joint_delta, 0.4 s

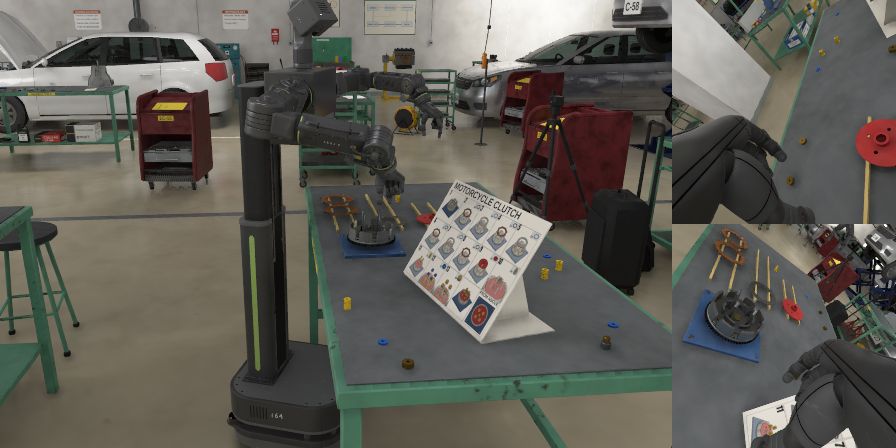R joints 65 87 -75 93 125 -72 -84, 406 -417 1069, 0 0 -100, 17 99 0, 39, tips 13 4 104, 13 75 105, 5 37 62, -8 33 55, -18 33 50. L joints 104 86 -104 125 81 -54 17, 450 301 1139, 0 0 -100, -91 42 0, 34, tips 13 -8 105, 13 -71 105, 5 -37 62, -8 -34 56, -18 -33 50. Torso joints 851. Base. Camera 666 -1909 1504, -24 92 -31, 97 25 0

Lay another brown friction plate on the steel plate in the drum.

R499495499490501497496499t500500500i500500500m500500500r500500500l500500499 L499493500498498499505500t500500500m500500500r500499500l500500500 B454597437
